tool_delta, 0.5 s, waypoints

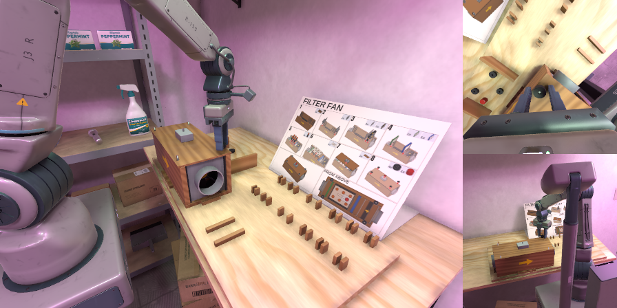R -36 241 590, 0 100 -1, -29 0 -96, 35. Base. Camera 416, -2 42 91, 100 4 0

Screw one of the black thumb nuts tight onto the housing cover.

R500500500500501372500 B500500500
